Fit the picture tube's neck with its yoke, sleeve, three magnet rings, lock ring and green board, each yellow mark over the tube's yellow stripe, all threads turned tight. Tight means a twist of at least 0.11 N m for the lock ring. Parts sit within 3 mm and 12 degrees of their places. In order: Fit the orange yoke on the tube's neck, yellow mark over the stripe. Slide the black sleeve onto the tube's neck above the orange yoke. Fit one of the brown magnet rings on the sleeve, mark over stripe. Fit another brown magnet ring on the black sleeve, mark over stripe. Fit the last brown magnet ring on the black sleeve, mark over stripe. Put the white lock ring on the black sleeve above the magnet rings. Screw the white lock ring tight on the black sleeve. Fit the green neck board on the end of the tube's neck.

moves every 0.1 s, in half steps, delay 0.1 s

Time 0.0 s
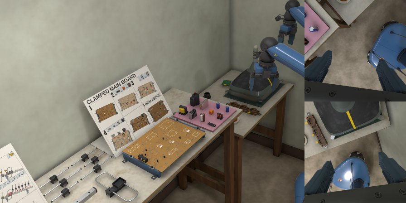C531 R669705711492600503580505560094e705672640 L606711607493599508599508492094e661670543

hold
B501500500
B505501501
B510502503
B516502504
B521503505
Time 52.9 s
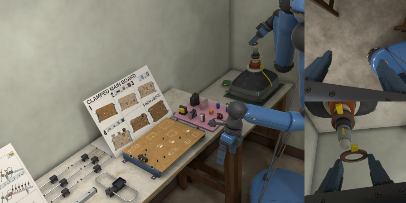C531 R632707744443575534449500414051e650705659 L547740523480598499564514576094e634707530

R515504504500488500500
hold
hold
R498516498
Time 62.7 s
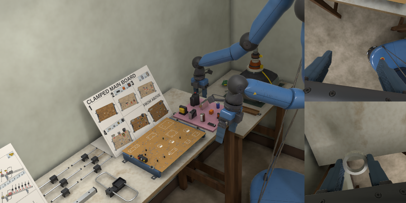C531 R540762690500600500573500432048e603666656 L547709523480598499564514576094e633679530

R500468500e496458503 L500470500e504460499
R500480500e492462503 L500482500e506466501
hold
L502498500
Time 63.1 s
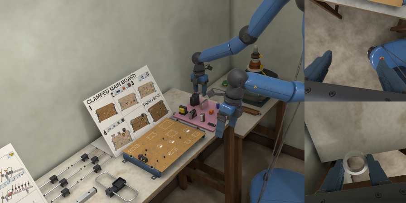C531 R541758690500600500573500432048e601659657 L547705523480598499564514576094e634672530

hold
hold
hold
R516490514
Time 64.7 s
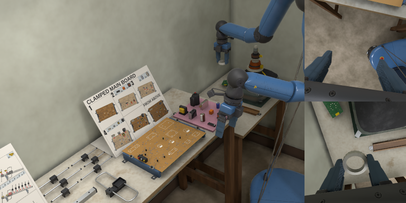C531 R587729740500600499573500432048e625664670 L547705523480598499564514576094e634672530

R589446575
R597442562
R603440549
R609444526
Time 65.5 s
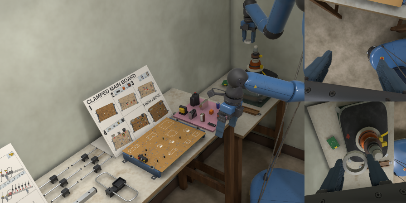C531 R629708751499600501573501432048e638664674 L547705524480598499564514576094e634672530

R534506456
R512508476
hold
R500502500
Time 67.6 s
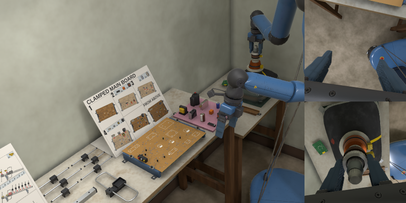C531 R636725743500600500571500430048e642668664 L547705523480598499564514576094e634672530

R500512500500574500500
R500512500500594500500
R500512502500602500500
R500512502500604500500
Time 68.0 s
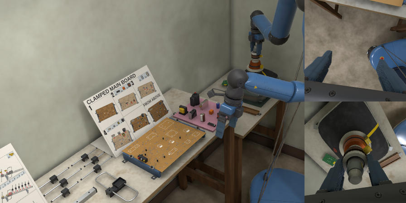C531 R636725743500600500519500402048e642668664 L547705523480598499564514576094e634672530

R500512502500604498500
R500512502500604498500
R502512500500604500500
R502512500500602500500
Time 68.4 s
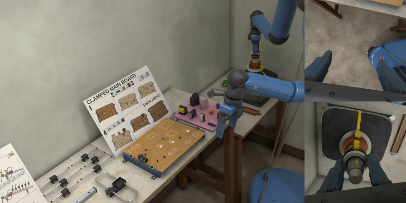C531 R636725743500600500444500417048e642668664 L547705523480598499564514576094e634672530

R502512500500604498500
R500512500500604498500
R502512500500604498500
R502512500500604498500
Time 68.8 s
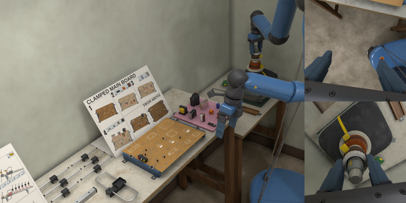C531 R636725743500600500402500480048e642668664 L547705523480598499564514576094e634672530

R502512500500604498500
R502512500500604498500
R502512500500604498500
R502512500500604498500
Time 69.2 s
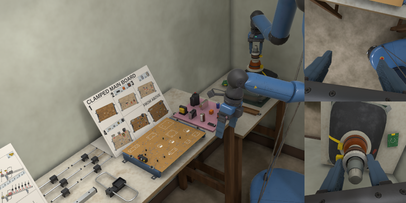C531 R636725743500600500411500547048e642668664 L547705523480598499564514576094e634672530

R502512500500604498500
R502512500498604498500
R502512500498604500500
R502512500500604498500
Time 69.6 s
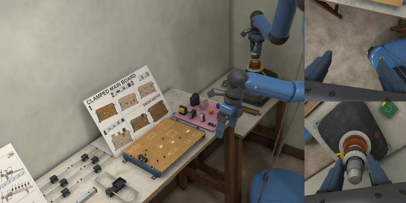C531 R636725743500600500480500598048e642668664 L547705523480598499564514576094e634672530

R502512500500604498500
R502512500498604500500
R502512500498604500500
R502512500500600500500
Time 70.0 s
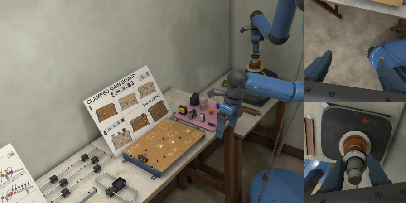C531 R636726743500600500546500589048e642668664 L547705523480598499564514576094e634672530

R502512500500584500500
R502510500498562500500
R502506500498536500500
R502502500500514500510
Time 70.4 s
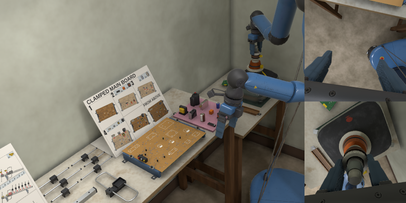C531 R636726743500600500591500542048e642668664 L547705523480598499564514576094e634672530

hold
hold
hold
R500498500
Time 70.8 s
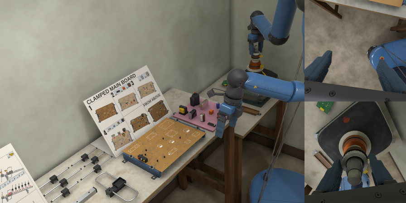C531 R636726743500600500592500540058e642668664 L547705523480598499564514576094e634672530

hold
hold
hold
R500500500500470500500
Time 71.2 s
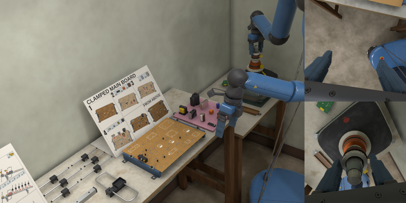C531 R636726743500600500592500540058e642668664 L547705523480598499564514576094e634672530

R500500500500440500500
R500500500500416500500
R500500500500398500500
R500500500500390500500
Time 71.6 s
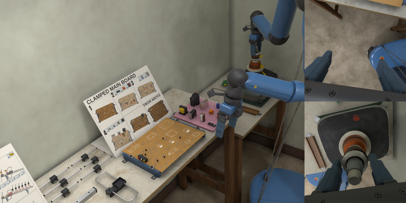C531 R636726743500600500561500579058e642668664 L547705523480598499564514576094e634672530

R500500500500388500500
R500500500500388500500
R500500500500388500500
R500500500498390500500
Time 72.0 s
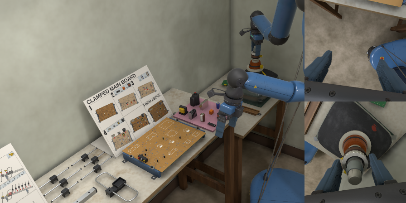C531 R636726743500600500481500598058e642668664 L547705523480598499564514576094e634672530

R500500500498390500500
R500498500500390500500
R500500500500388500500
R500500500500388500500
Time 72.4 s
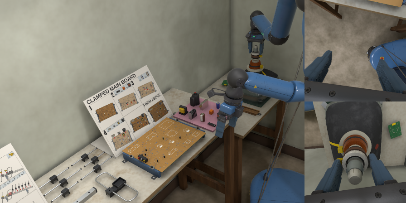C531 R636726744500600500409500541058e642668664 L547705523480598499564514576094e634672530

R502500500500390500500
R502500500500388500500
R500500500500388500500
R500498500500390500500
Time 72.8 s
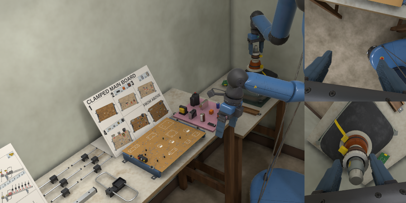C531 R636726744500600500405500468058e642668664 L547705523480598499564514576094e634672530

R500498500498390500500
R500500500498388500500
R500500500500388500500
R500500498500388500500
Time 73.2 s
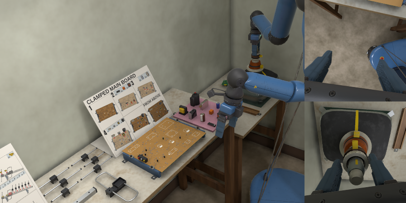C531 R636726744500600500471500404058e642668664 L547705523480598499564514576094e634672530

R500500498500388500500
R500500500500390500500
R500500500500390500500
R500498500500388500500
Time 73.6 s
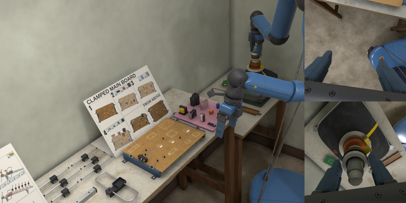C531 R636726743501600500553500415058e642668664 L547705523480598499564514576094e634672530

R500498500500392500500
R500500500500408500500
R500500500500428500500
R500500500498460500500
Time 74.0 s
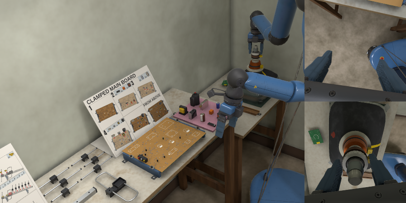C531 R636726743501600500595499469058e642668664 L547705523480598499564514576094e634672530

hold
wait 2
R500500500500500500482
hold
hold
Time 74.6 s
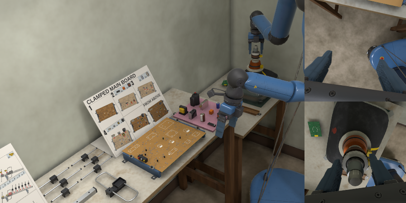C531 R636726743501600499597499475058e642668664 L547705523480598499564514576094e634672530

hold
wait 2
R502502500
R502506500
R500508500500514500500
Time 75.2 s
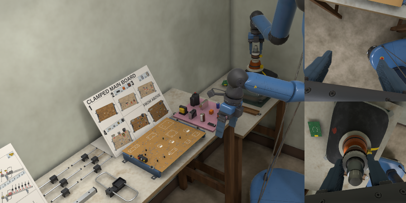C531 R636726743500600499597499475048e642668664 L547705523480598499564514576094e634672530

R500508500500536500500
R500508500500562500500
R502508500500588500500
R500508500502600500500
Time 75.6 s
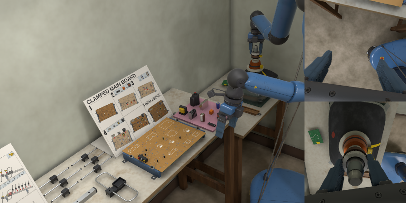C531 R636726743500600499582499443048e642668665 L547705523480598499564514576094e634672530

R500508500502604500500
R500508500500606500500
R500508500500606500500
R500508500500606500500
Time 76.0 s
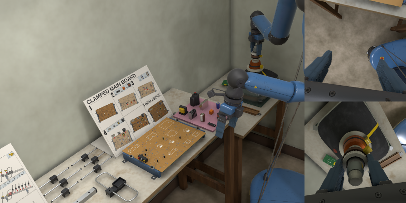C531 R636726743500600500527500404048e642668664 L547705523480598499564514576094e634672530

R500508500500606500500
R500508500500604500500
R500508500502604498500
R500508500502606498500
